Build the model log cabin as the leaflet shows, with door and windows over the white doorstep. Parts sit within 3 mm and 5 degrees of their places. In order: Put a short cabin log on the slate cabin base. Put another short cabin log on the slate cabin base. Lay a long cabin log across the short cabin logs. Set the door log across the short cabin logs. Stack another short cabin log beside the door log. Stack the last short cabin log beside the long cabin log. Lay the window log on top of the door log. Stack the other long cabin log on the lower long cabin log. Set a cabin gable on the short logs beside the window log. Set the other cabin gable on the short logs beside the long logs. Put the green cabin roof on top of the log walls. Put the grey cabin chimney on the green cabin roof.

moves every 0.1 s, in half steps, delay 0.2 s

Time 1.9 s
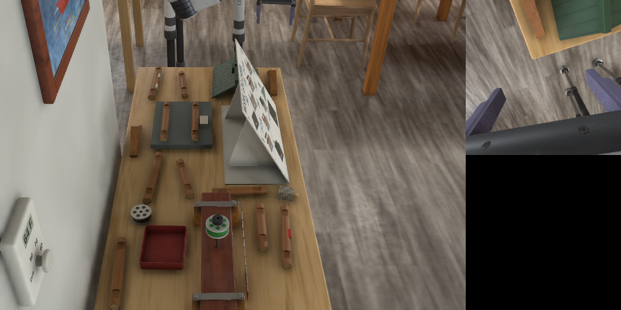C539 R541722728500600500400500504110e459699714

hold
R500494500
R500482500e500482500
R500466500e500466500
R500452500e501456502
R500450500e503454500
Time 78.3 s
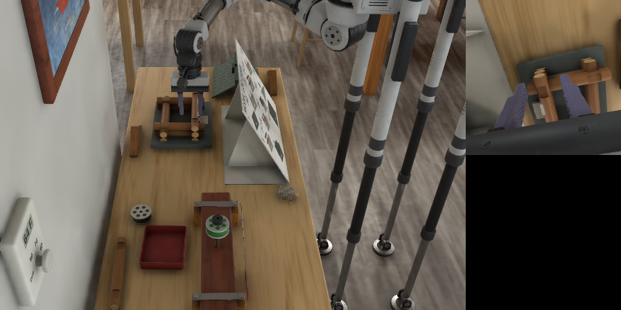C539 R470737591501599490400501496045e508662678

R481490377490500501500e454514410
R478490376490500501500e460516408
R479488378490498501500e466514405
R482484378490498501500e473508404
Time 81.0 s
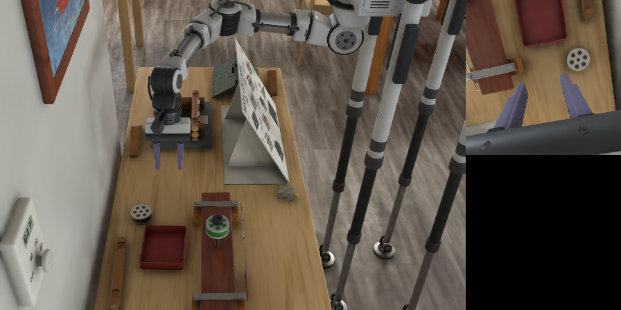C539 R461728519501597474400500495045e493668619

B502532500
B502536500
B502538500
B502540501
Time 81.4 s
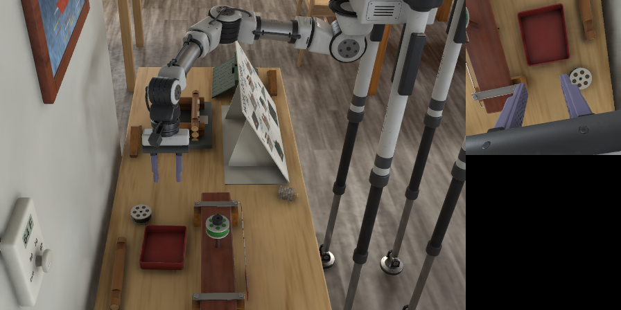C539 R461728505501597474400500495045e493668605

B502542501
B502543500
B502542500
B502542500
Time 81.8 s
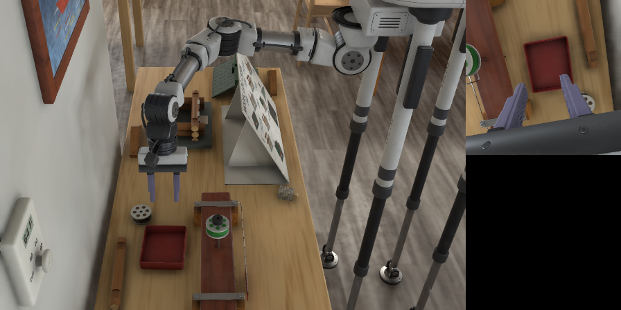C539 R461728486502597474400500495045e493668587

B502541500
B501539500
B501536500
B502533500
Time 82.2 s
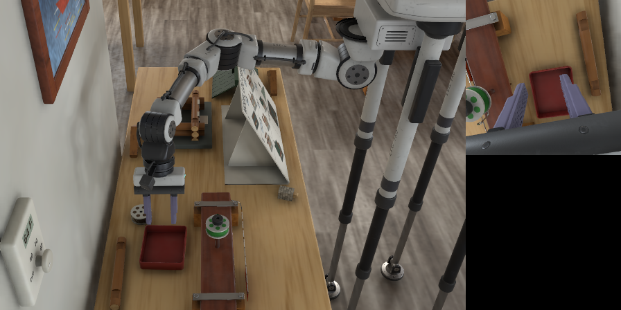C539 R461729468502597474400500495045e493668569

B502530500
B501526500
B501522500
B501517500
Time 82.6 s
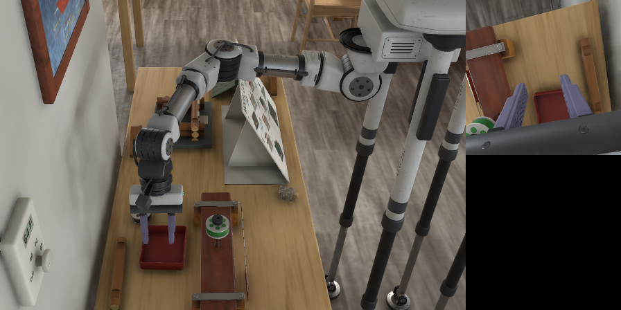C539 R461729455502597474400500495045e493668556

B500512500
B500507501
hold
hold
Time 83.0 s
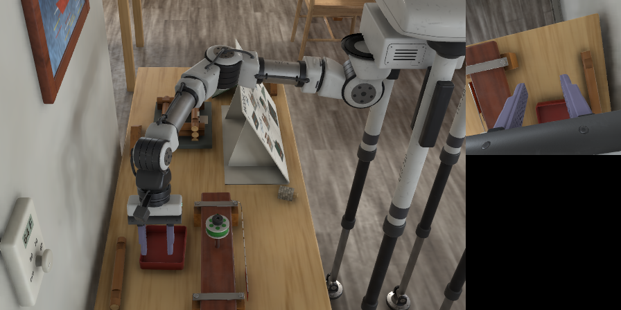C539 R461729450502597474400500495045e493668551

hold
hold
hold
R490506516503500500500
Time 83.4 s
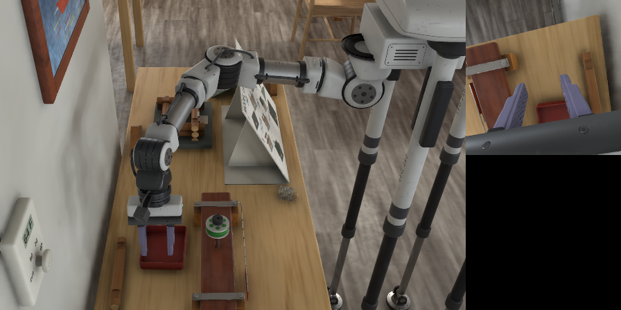C539 R461728449502597474400500494045e493668550

R478512535507500499500
R460518558511498501500
R449524573515498503500e499500517
R440528586520498501500e500498516
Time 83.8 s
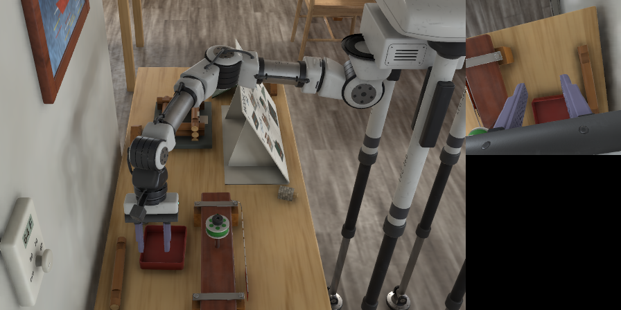C539 R458730454502597477400500494045e493669551

R435530590520498501500e499502511
R437530586518498500500e499510508
R443526575517498501500e498510501
R457518558514498501500e500508500
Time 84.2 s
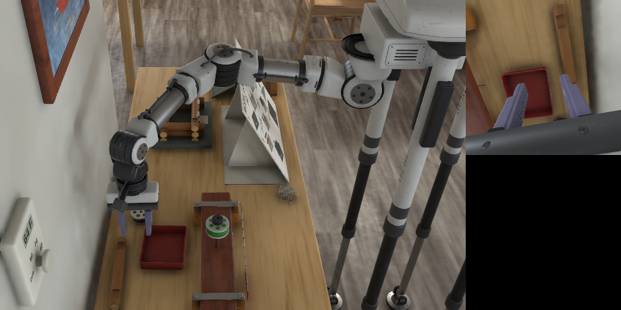C539 R443737475501600492400500492045e493670555

R470510539510500502500e499500496
R484506519e499498496
hold
R500500500
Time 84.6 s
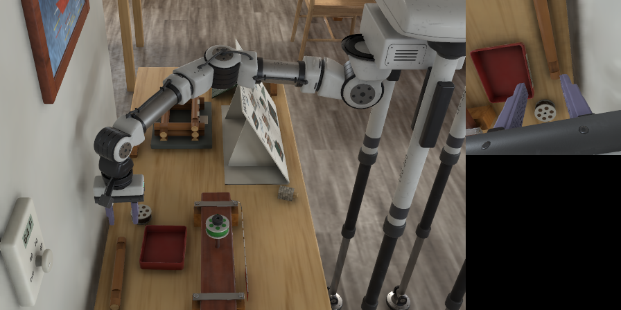C539 R436740484500600500400500492045e493671555

hold
R500504500
R496522490
R492546478
R488570468
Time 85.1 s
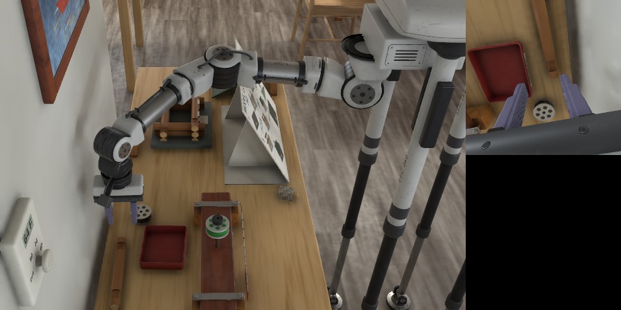C539 R436740484500600500400500492045e493671555

R486584465
R489586472e504548449
R493582480500500500500
R496564490
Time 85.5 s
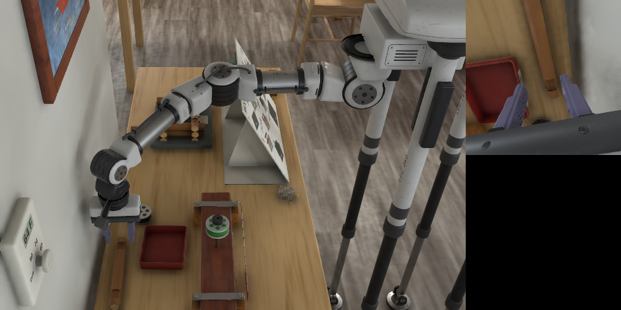C539 R434754478500600500400500492045e493681546

R497546497500500500460
R498524501500500500460
R502512499500500500460
R500504500500500503460
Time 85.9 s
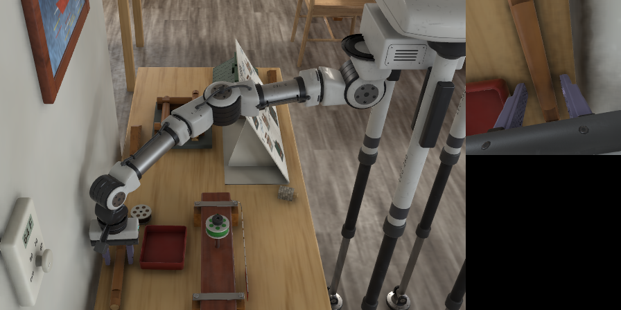C539 R433768475501600500400501492045e494689539

R500500500498500501472
R500500500500500500500
hold
hold
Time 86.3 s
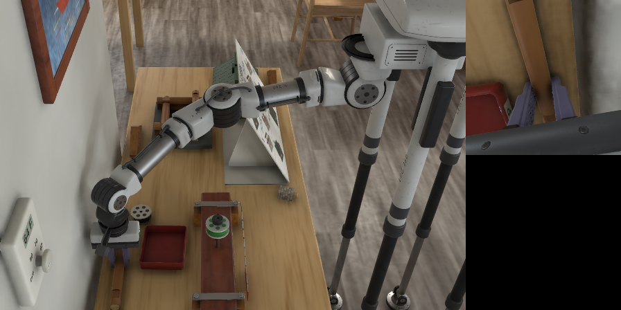C539 R433770475500600500400500492022e494690539

hold
hold
R500476500
R500450503
R504426517500494500500e493450538
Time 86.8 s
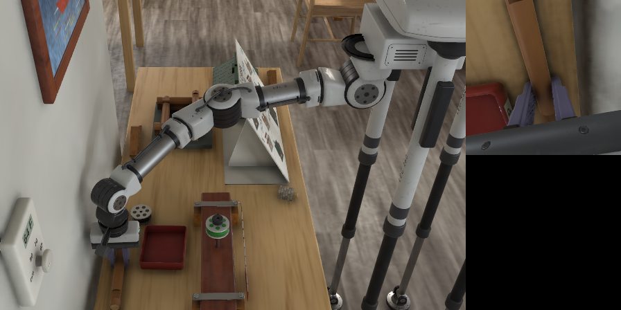C539 R433769475500600500400500492022e494689539

R514416538500488500500e490440564
R529422567499480498500e494440600
R544438594500474497500e503450626
R552458603502470499500e514458630
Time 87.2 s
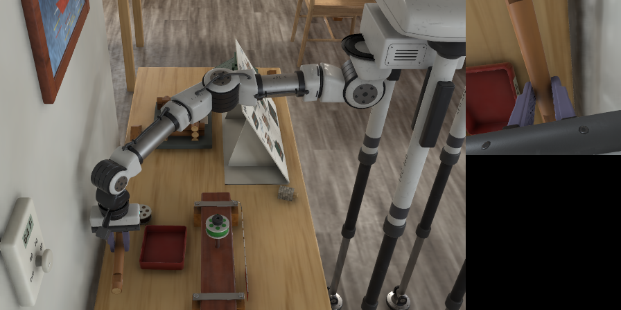C539 R434755479499600500401499487022e492680547

R555474598502470499500e522468618
R544488578500478497500e522484590
R526494557500484497500e518492561
R512500529e511496531
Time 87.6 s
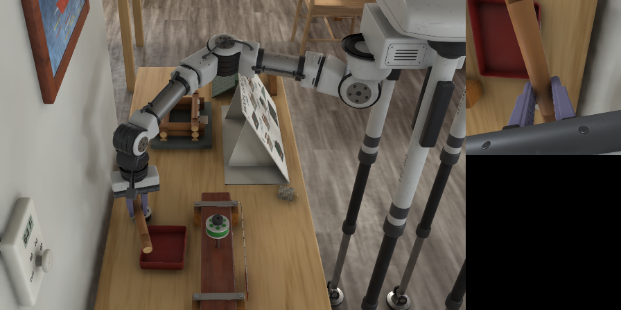C539 R445745502499600500406499465022e496670579

R502500509e502496506
hold
R500500500
hold
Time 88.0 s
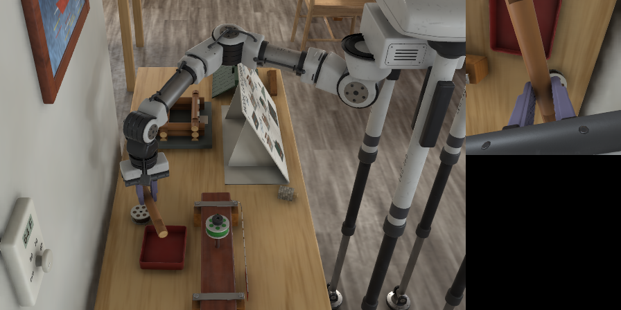C539 R447745507500600500408500460022e497669582

B500496496
B501490490
B501483483
B502477476
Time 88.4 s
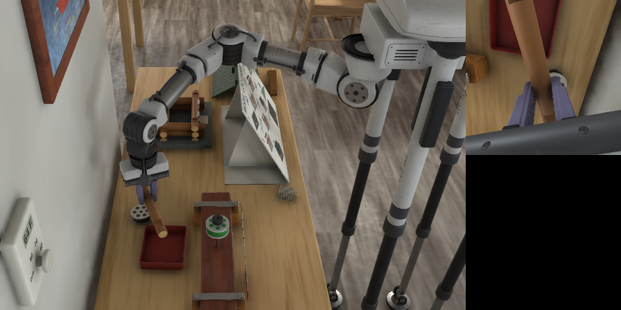C539 R447745508500600501408501461022e497669583

B502471470
B502467465
B501464462
B501461459
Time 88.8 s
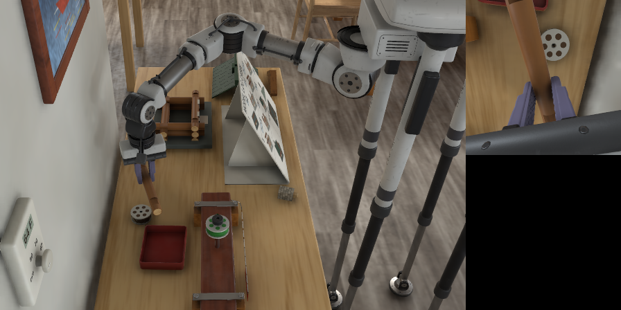C539 R443745536500600500405501468022e499669610

B502460458
B502460458
B502462459
B502464462
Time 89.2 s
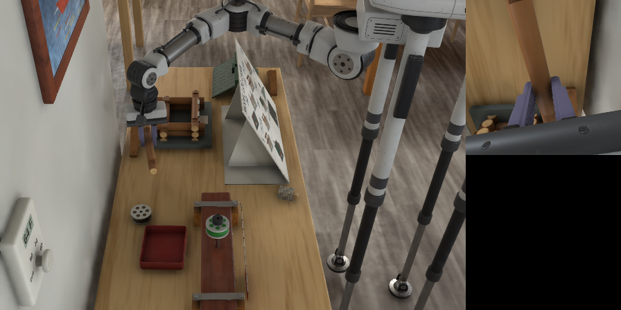C539 R441745578500600500402500481022e506669645

B502468466
B501473471
B501478477
B501484484
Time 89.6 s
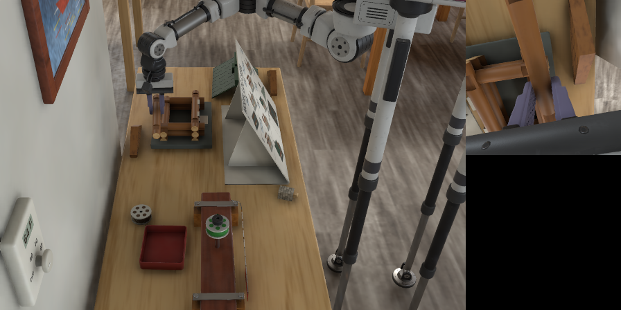C539 R443745616500600500400500492022e515669673

B501491490
hold
hold
hold
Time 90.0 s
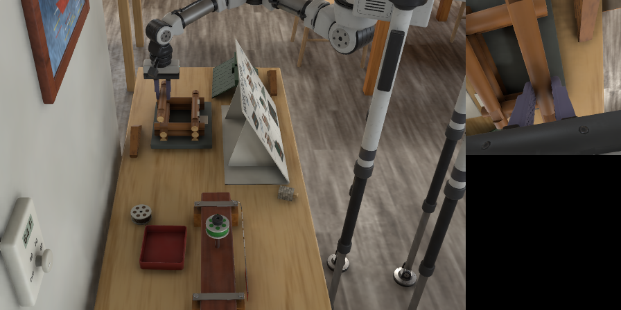C539 R446745631500600500400500496022e519669682

hold
hold
R502512509
R506526516
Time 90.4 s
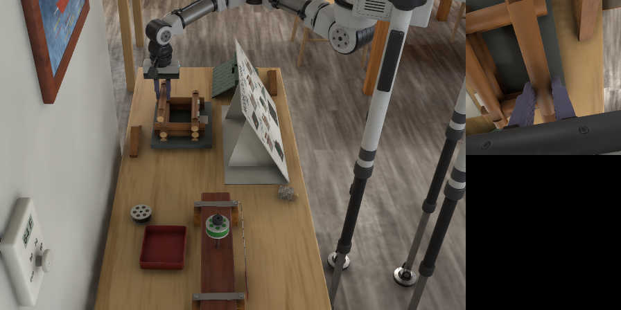C539 R445745630500600500400500496022e518669682

R505532515
R502532506
R501526502
R500520500
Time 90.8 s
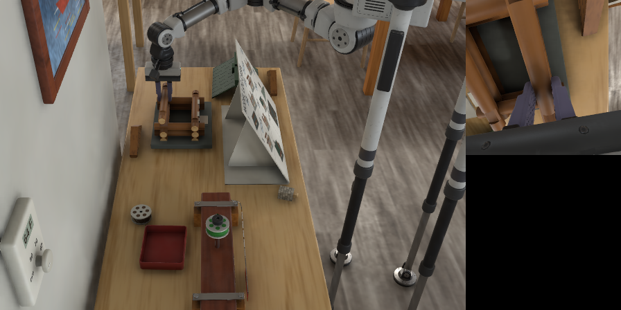C539 R446750633501600500400501496022e519673684

R500518500498500501500
R500516500498498501520
R500510500
R500504500e497494497
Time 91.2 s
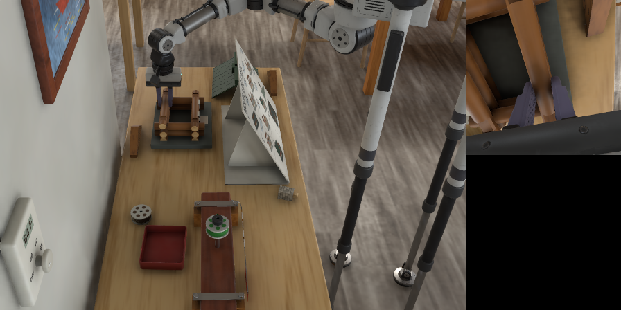C539 R446755633500600500400500496022e519675684

hold
hold
hold
hold
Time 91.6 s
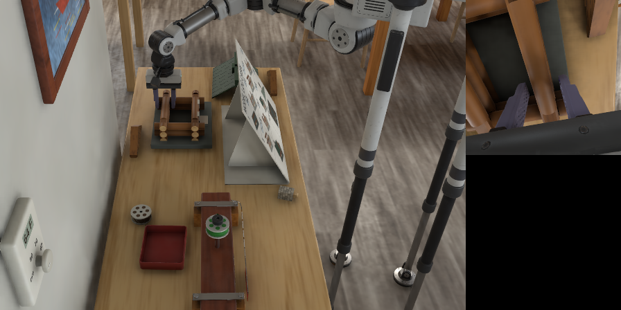C539 R446755633500600499400500495042e519675684

hold
hold
hold
R500500497
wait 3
R500482500
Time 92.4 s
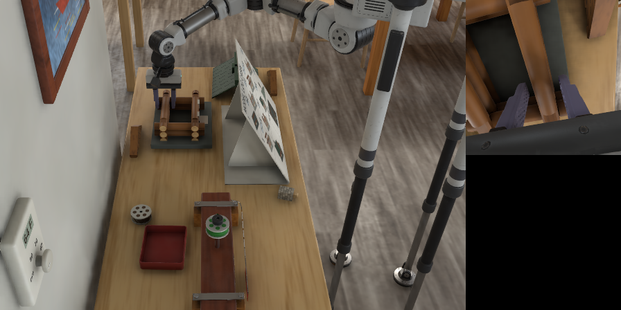C539 R446755632500600499400500495042e519675683

R499462496
R496446483
R491444465500502500500
R474454446e469480458
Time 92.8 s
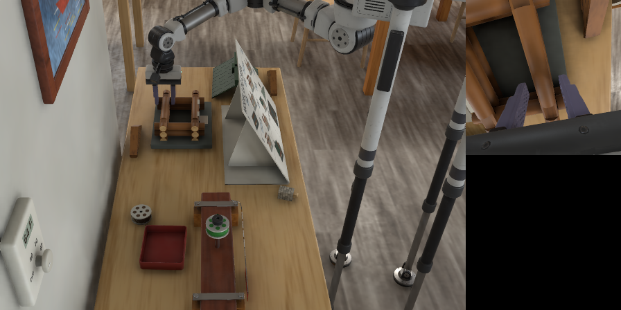C539 R446750632500600499400500495042e519673684

R455470433e455488436
R443492433e450502424
R438508443502502499500
R449516462
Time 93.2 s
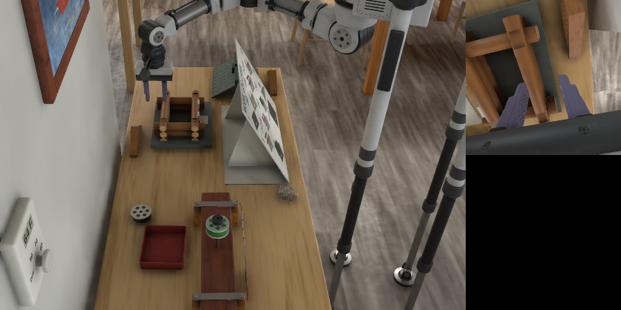C539 R439741619500600499400500496042e513669675

R467522481
R483516496
hold
hold
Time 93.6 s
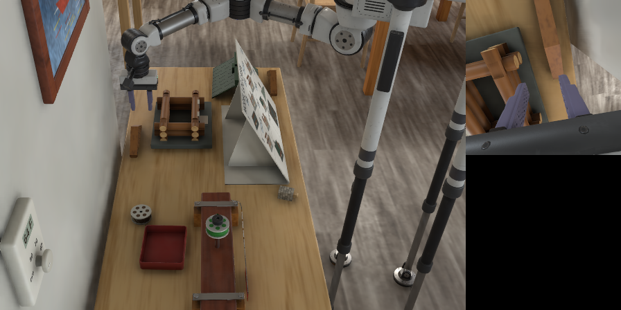C539 R430745612501600500400501497042e505674661

R500500500
R499500496
R493500480
R486504462498498501500
R484512453
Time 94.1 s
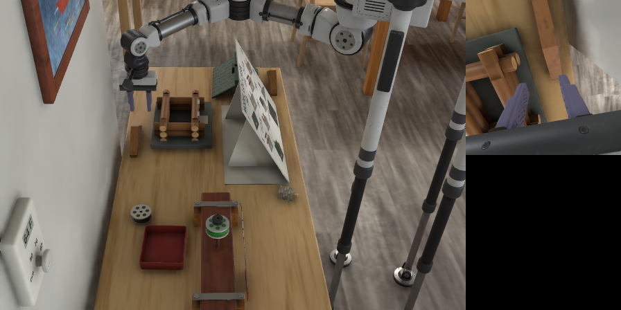C539 R429745611501600500400501497042e505674659

R486522456500498500500
R493532474500498500500e489516472
R498540491e495516488
R498540501e499516498
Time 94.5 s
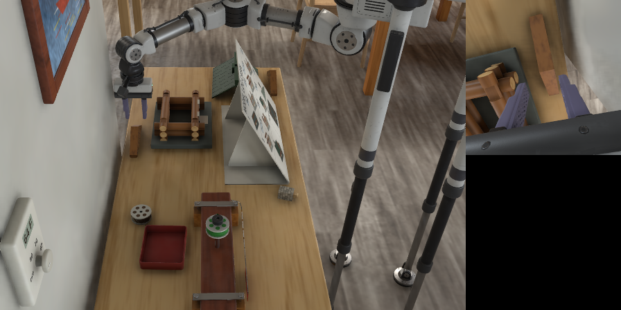C539 R426749602501600500400501495042e502678651

R500538500
R500530500
R500520500
R500512500
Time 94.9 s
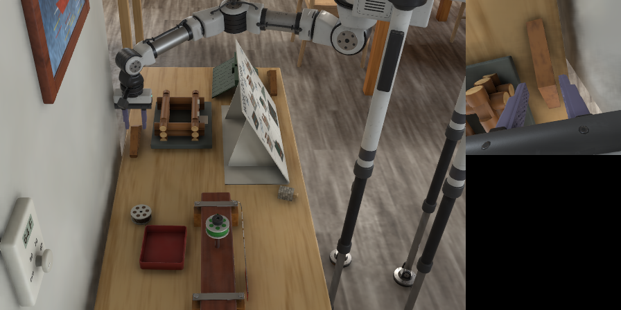C539 R426757602500600500400500495042e501681650

R500508500
hold
hold
R500500500500500500460
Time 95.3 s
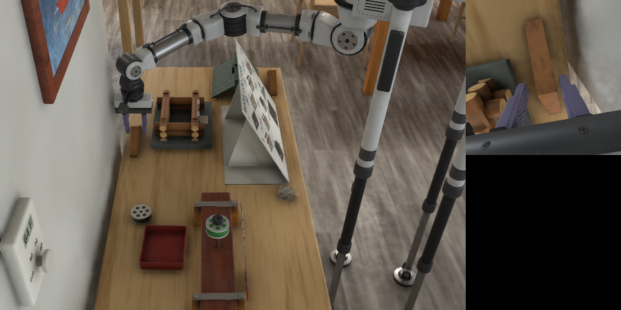C539 R426760602500600500400500495042e501683650

R500500500500500500460
R500500500500500500460
hold
R500500500500500500462
hold
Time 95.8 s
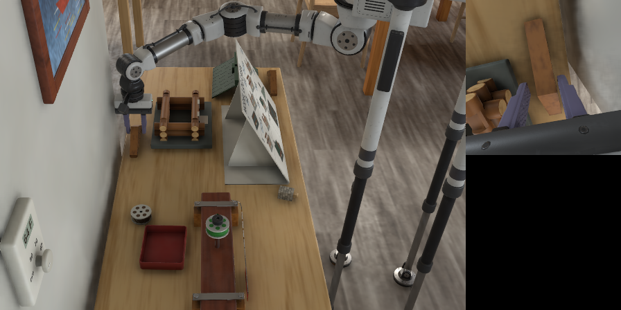C539 R426760602500600500400500495024e501683650

hold
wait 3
R500478500500502500500
R503454500500508500500
R506428500500524500500e505454512
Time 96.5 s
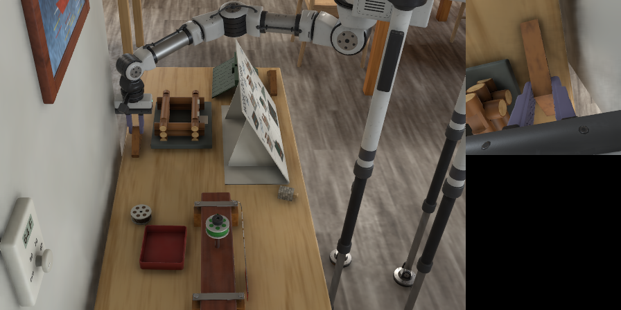C539 R426760602500600500400500495022e501683650

R508410501500538500500
R510406502500550500500
R514414504500556500500
R520424504499558498500e513448518
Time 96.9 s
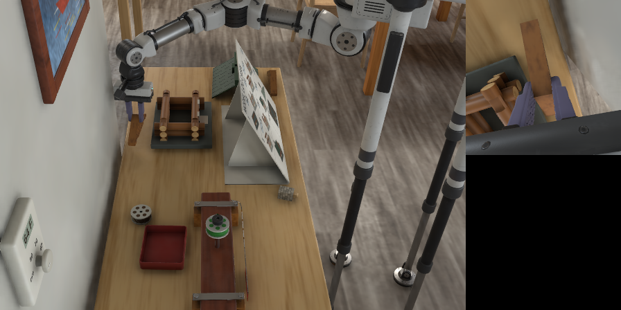C539 R427743602499600500401499517022e503672654

R526430506499558498500
R539440509500558500500
R553454510500558497500
R559478510500558497500e528466542
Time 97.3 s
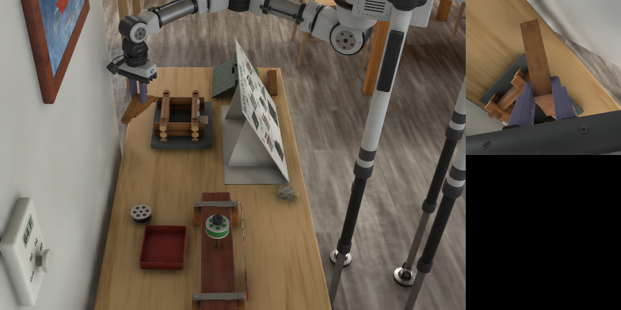C539 R432727603499600500418499557022e507661660

R563502509499558498500e529470543
R566520506499558498500e528480542
R565530505499558498500e526486536
R561536503500554500500
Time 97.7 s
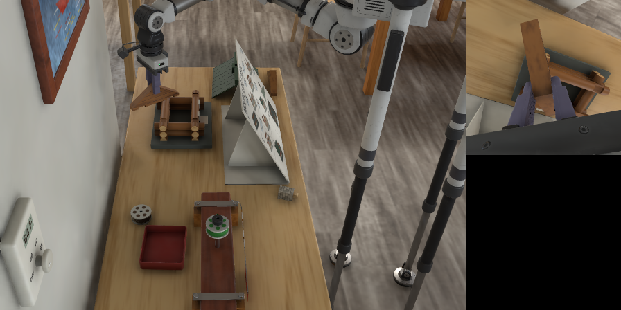C539 R446723605499600500450500587022e513655669

R554536501500548500500
R541530502499538498500
R528520502499528498500
R516510500
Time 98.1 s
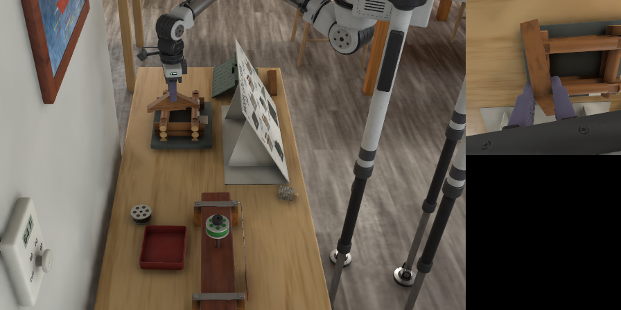C539 R458731606499600500487500599022e517653675

R504502499502504499500
R500500500
hold
R498502501
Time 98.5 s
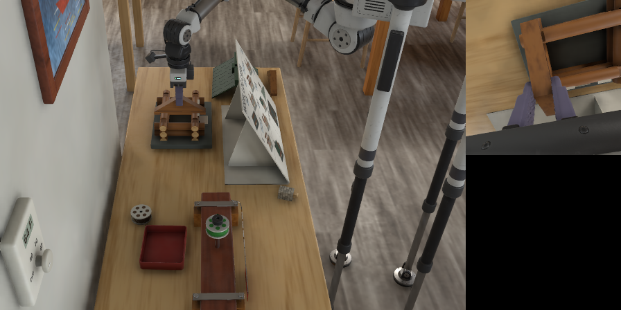C539 R461733606500600500496500600022e517653675

R496516501e497502497
R494530502501498502500
R496530501
R499522498
